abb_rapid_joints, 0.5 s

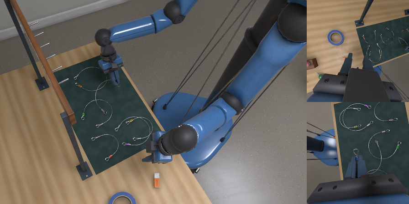R joints -5 18 67 24 -91 79, 514 -83 122, -12 40 -91, 96 27 -1, 7. L joints 26 8 112 20 -105 -29, 501 337 286, 34 -20 -92, -21 -97 13, 34. Torso joints 777. Base. Camera 671 603 1192, -24 -44 -87, -95 29 12
T_ROB_R: MoveAbsJ [-5.4,18.4,67.1,24.1,-90.8,79.1], vmax, fine, tool0;
T_ROB_R: g_MoveTo 7.4;
T_ROB_L: MoveAbsJ [25.6,8.1,111.7,19.7,-105.2,-29.0], vmax, fine, tool0;
T_ROB_L: g_MoveTo 34.4;
Set_torso [777.4];
Set_base [0.0,0.0,0.0];

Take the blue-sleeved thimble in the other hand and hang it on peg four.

T_ROB_R: MoveAbsJ [0.0,21.6,70.4,44.8,-105.3,79.6], vmax, fine, tool0;
T_ROB_R: g_MoveTo 0.5;
T_ROB_L: MoveAbsJ [27.0,0.5,120.4,38.4,-98.7,-35.9], vmax, fine, tool0;
Set_base [0.1,0.0,0.0];
